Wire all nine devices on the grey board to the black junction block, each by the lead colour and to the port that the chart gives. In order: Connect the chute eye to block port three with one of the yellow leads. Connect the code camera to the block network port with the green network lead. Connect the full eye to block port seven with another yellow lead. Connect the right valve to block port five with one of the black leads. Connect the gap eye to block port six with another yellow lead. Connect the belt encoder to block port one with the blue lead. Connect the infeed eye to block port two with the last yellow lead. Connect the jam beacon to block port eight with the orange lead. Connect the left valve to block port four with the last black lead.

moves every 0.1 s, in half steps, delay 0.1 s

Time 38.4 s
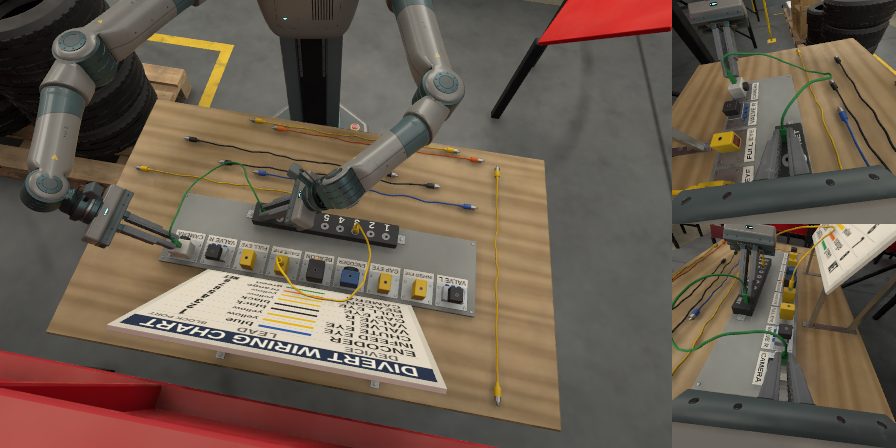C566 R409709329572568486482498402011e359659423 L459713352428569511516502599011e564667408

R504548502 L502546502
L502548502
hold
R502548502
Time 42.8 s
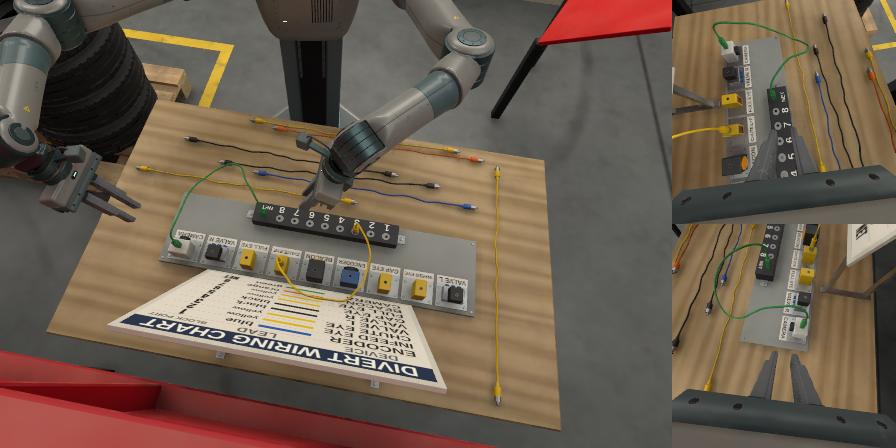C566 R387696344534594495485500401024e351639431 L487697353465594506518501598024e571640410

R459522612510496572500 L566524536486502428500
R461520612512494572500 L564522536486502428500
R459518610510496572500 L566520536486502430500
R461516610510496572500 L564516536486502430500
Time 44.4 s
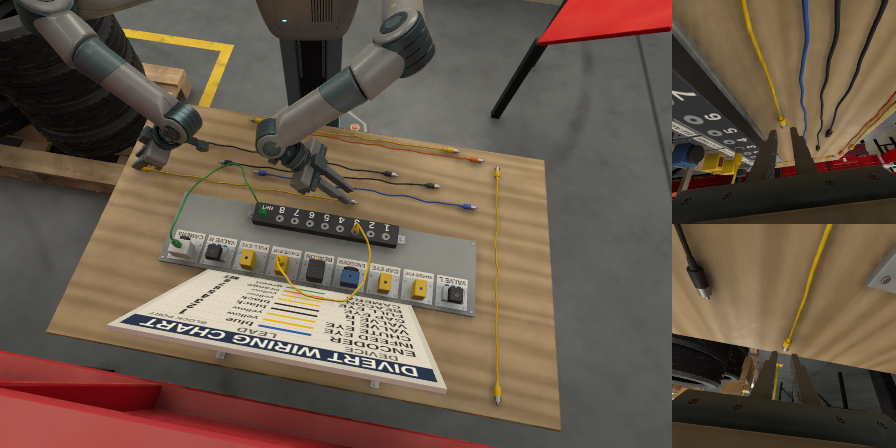C566 R369718392430571506492500400024e354631430 L514719368569571485521501598024e537630408

hold
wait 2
R504508500500502500500 L502508502
R504520498500504500500 L502518500500498500500
R506530496500508500500 L502528500
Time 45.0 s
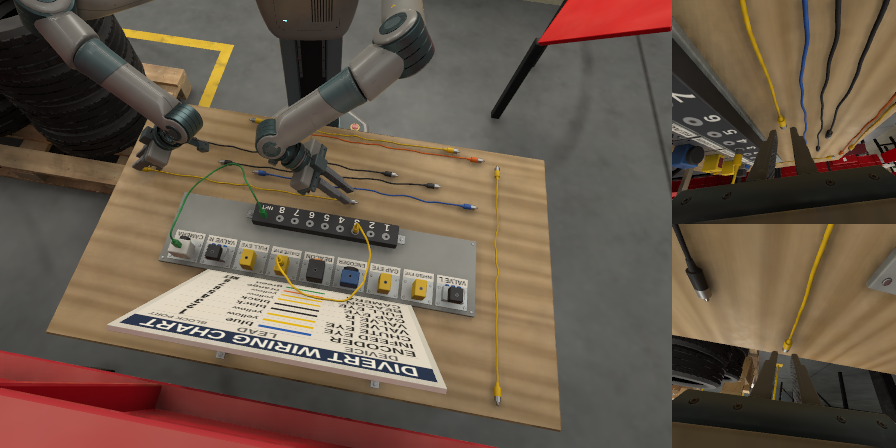C566 R369719392430571506491500400024e354631430 L514719368569571485521501598024e537631408

R506532494500508500500 L500532498
R506526498 L500528500502498500500
R504518500 L502520502
hold
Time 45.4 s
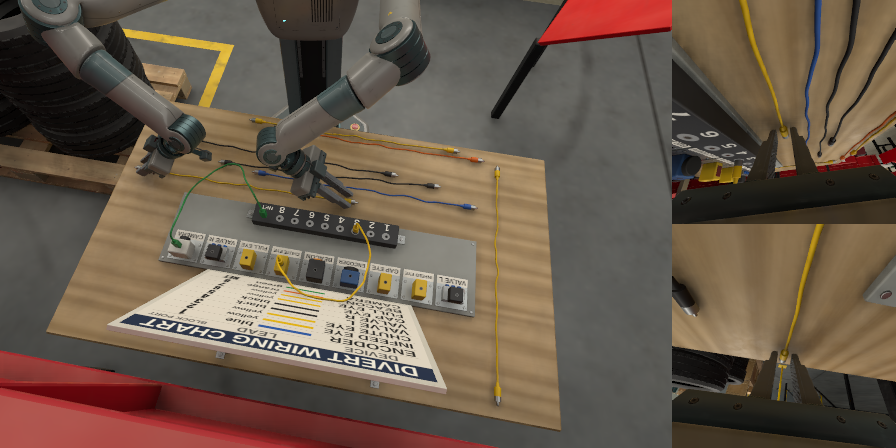C566 R370724390430571509487500401024e356635428 L514725367569571486520500598024e536635408

hold
hold
R502500502500500500476 L502500502500500502476
hold
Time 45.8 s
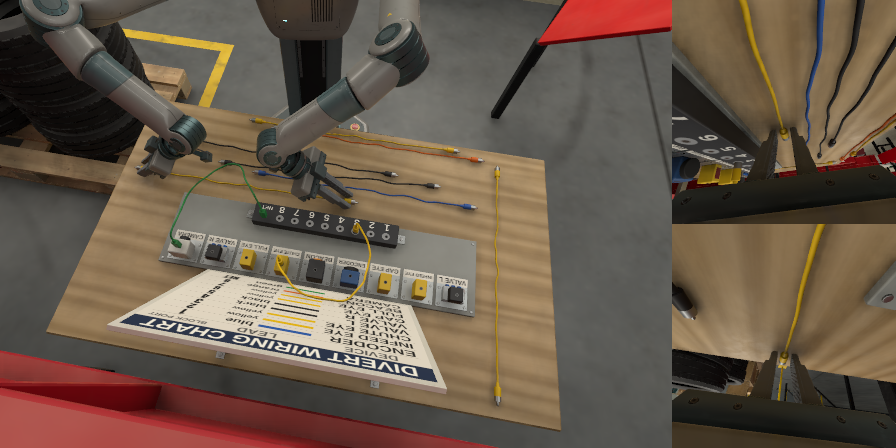C566 R370725390430571509487500401022e357635427 L514725367569571486520500598019e535636407

hold
L502500504500500500500
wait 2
R506482502500500496500e500486504 L498480504500500504500e502482504
R512458500498502490500 L492456504502498510500
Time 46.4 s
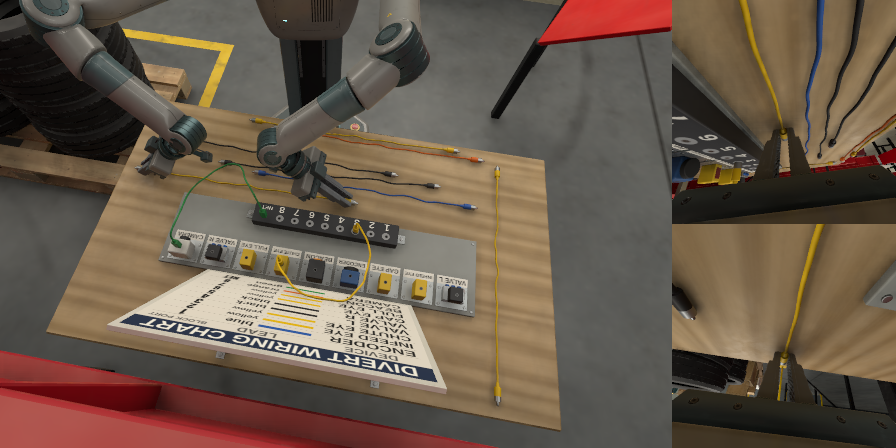C566 R370725390430571509487500401013e357636427 L514725367569571486520500598013e536636407

R528416492496510478500 L484416504502488522500
R544382484492522468500 L476386506504476534500
R558368472490534458500 L474374504504460544500
R566372462488544454500 L474378500502450548500
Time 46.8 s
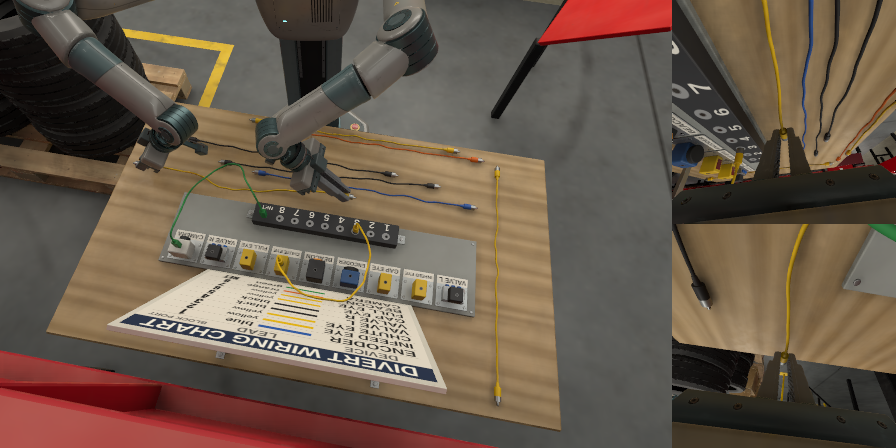C566 R373715389438577511483500402013e354629431 L512715368562578490514501599013e540628409

R570384454484548454500e504458514 L474390494500444548500
R576396446482550454500e512464504 L470400490496442548500
R588412434476548456500e520472494 L464416488490442550500
R602430425472548456500e524484486 L458432486486444550500
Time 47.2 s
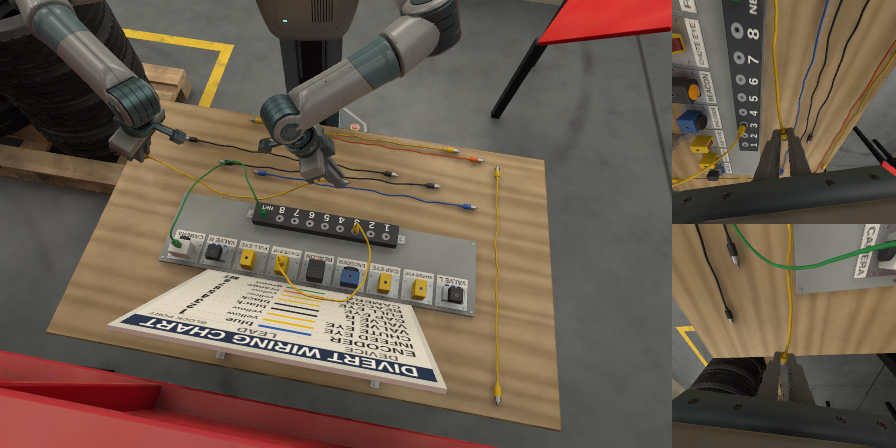C566 R384695382464592517458500409013e353622435 L507696367539592506484500599013e549620412

R614448413468548458500e530492478 L452450482480444550500
R625460403466548458500e532498474 L448462476478446550500
R629466397462546460500 L446466472472446550500
R631470393458546462500 L446468470470446548500
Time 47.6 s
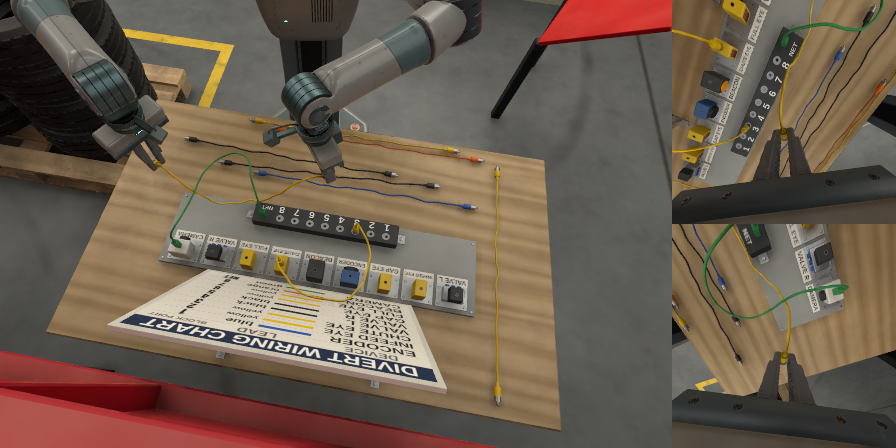C566 R402685368491599507434500425013e358619432 L499686364510599505453501588013e559616414

R631472391454546464500 L446470470464448546500
R629480389452544466500 L448476468460450542500
R629500387446540466500 L448502466456454542500
R625524387442534468500e524524472 L452530464452462542500
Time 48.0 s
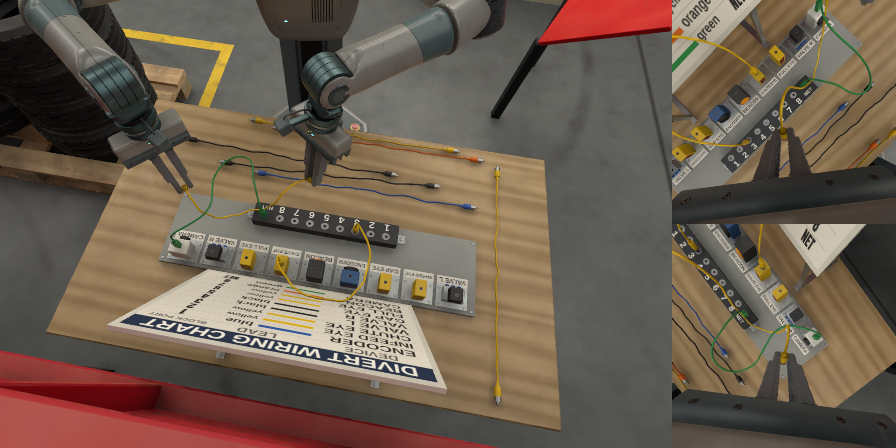C566 R423681349511598483416500445013e363619428 L490682358486598484429501570013e570614417

R615544397442526472500 L456554466450470540500e540512508
R600554409444518474500 L462566472452478536500e526518502
R586558424450512478500 L466572480458486530500e512536490
R568566442458508482500 L472576486466490524500e510560480
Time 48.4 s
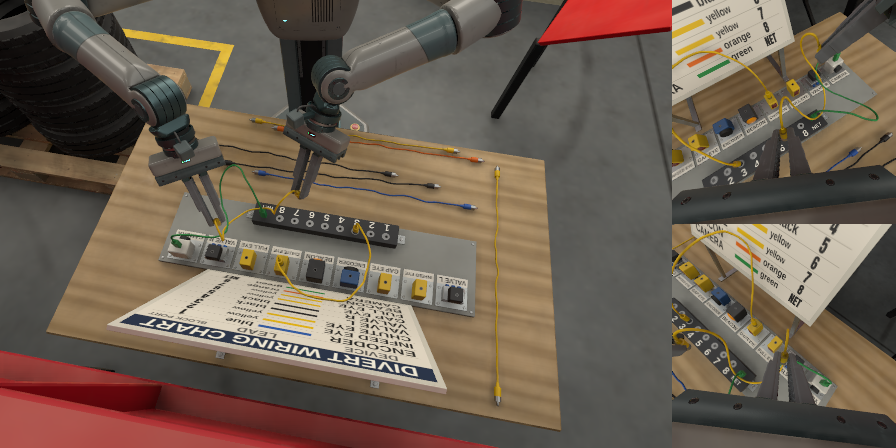C566 R442686331520585452408500461013e367623424 L483689351471584454416501554013e577615419

R550568460468506488500 L480576490474492518500e506576474
R532562478 L488566494
R518546492 L496548498
R506526500 L498526502496500502500
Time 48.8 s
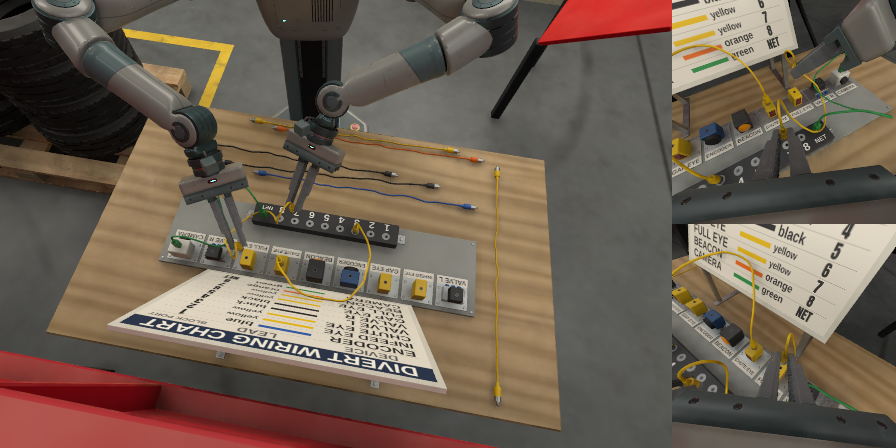C566 R451697322524572435406500465013e369632419 L479701349465572440413499550013e578625416

R502512504
R500502504498500500500
hold
hold
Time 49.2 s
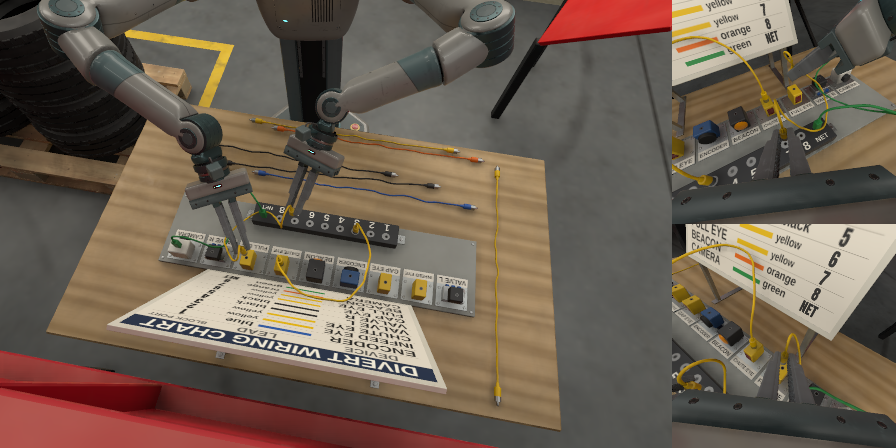C566 R452700322525571434406500465013e370634418 L478705349465571439413499550013e579629415

hold
L502498502
hold
hold
R500498502
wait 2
R498516502 L502514502
R498530502 L502530502498500498500
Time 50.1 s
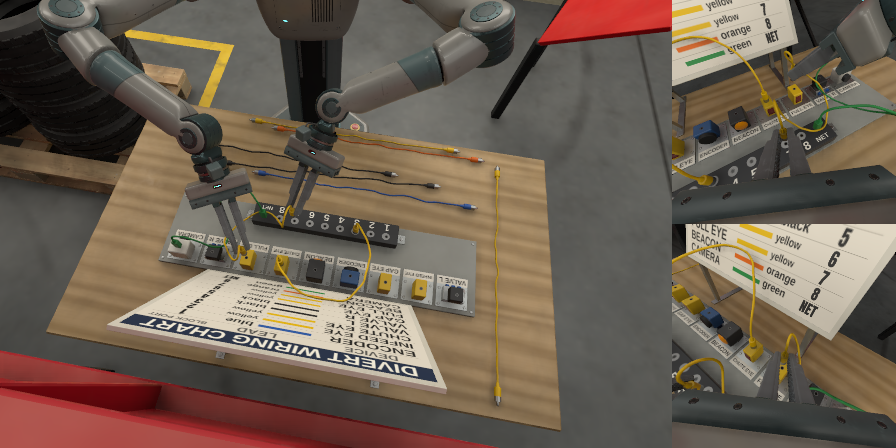C566 R452700322525571434406500465013e369634419 L478705349465571439413499550013e579629415

R498536502 L504536502
R498532502 L502532500e494524492
R500526502 L502526502e494518494
R500524504 L500524504
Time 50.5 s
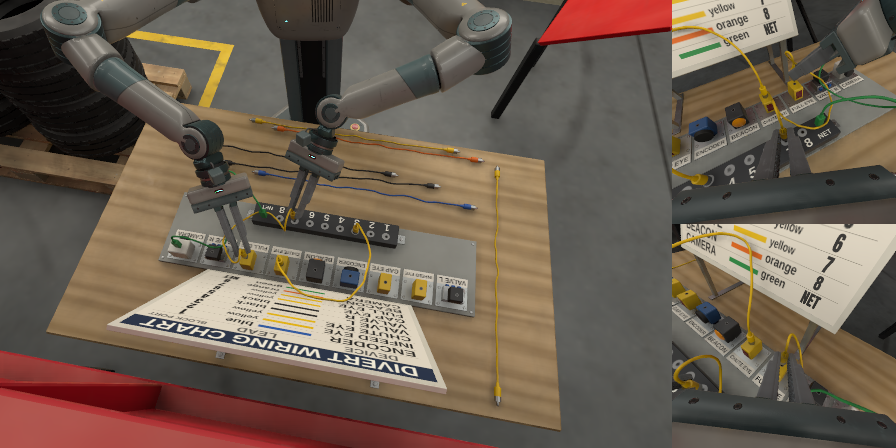C566 R451706322525571434406500465013e369638418 L479710349465571438413501550013e579633414

R502524504 L500524504
R500530502 L502530502
R500536502 L502536502
R500542502e510514492 L502542502
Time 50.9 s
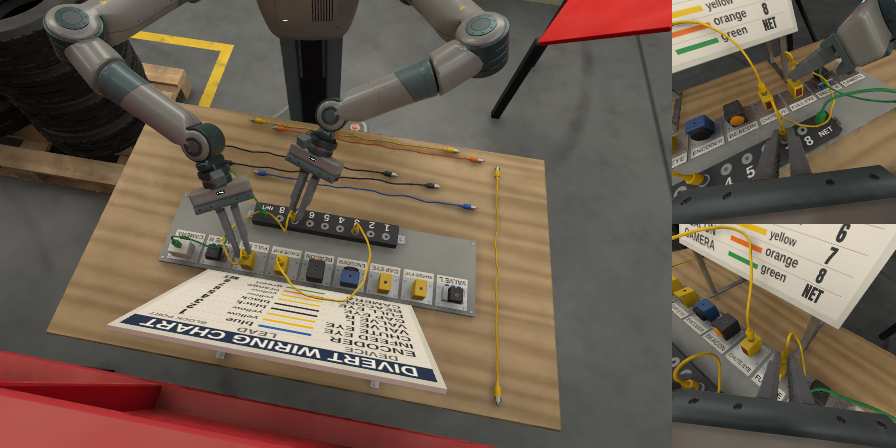C566 R451708322525570433406500465013e369640418 L479712349465569437413501549013e578635413

R500536502e508510494 L502542502
hold
hold
hold
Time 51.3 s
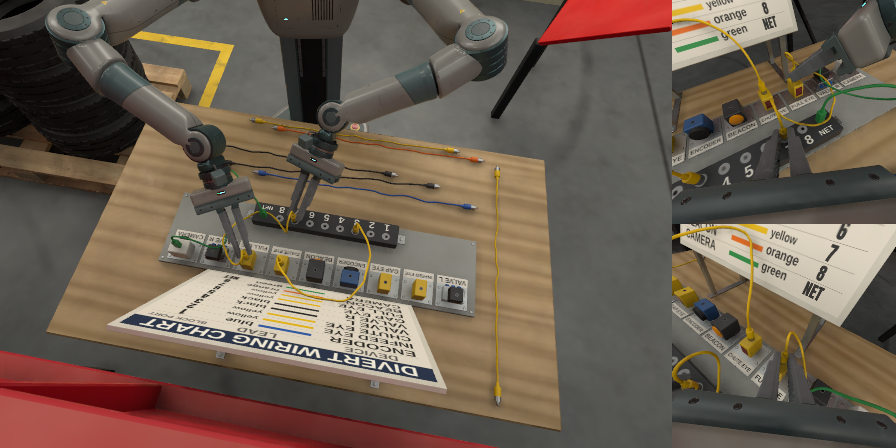C566 R451709322525568431406500465013e369641418 L479714349464568436413501549013e579638413

R500522502 L502520502
R500508502 L502508502
R500500502 L502500502
R500494502 L502494502e486476500
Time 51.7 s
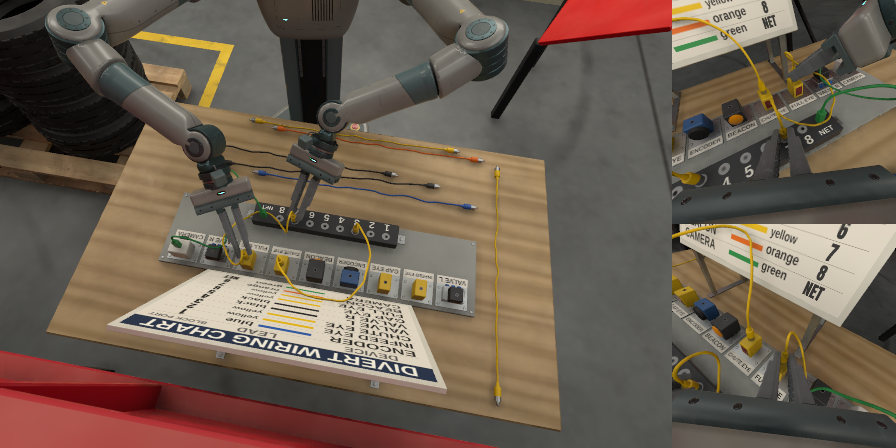C566 R451709322525569432406500465013e369641418 L479714349464569437413500550013e579638413

L502492502
hold
R500492502500500500500
hold
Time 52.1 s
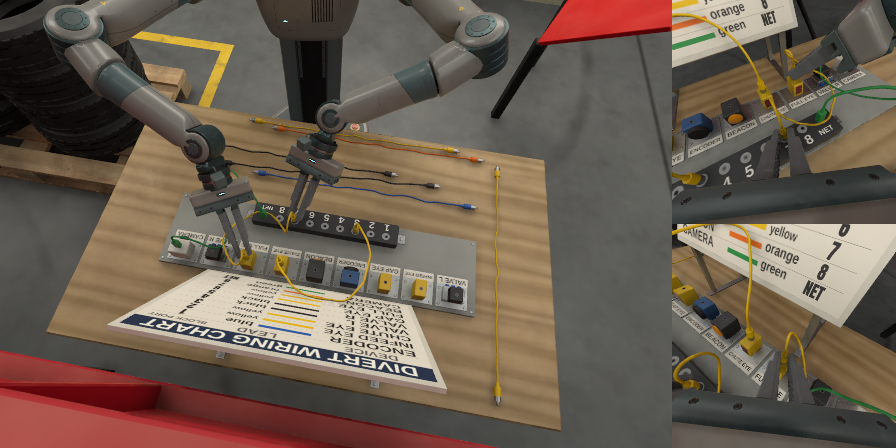C566 R451709322525571434406500465013e369640418 L479714349465571439413500550013e578635413

hold
hold
R500514502 L502512502
R500532502 L502530502
R500538502 L502536502
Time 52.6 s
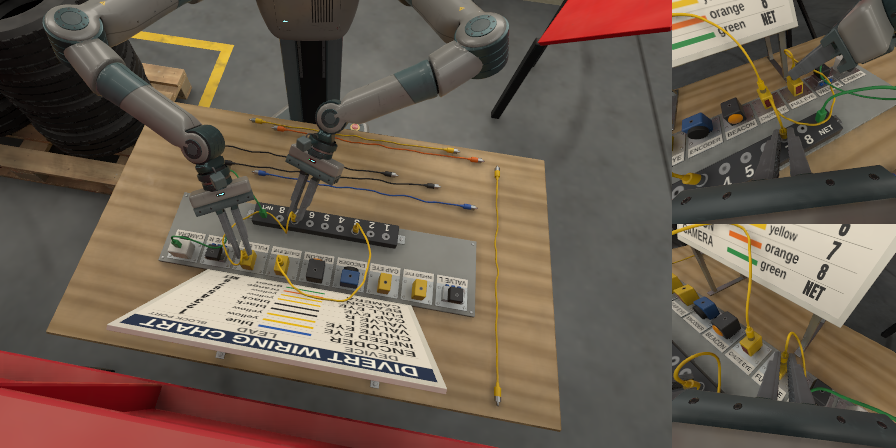C566 R451709322525571434406500465013e369639418 L479714349465571439413500550013e578634413

hold
R500522502 L502522500
R500506502e510486496 L502504502e488484500
R500500502 L502500502e486478500
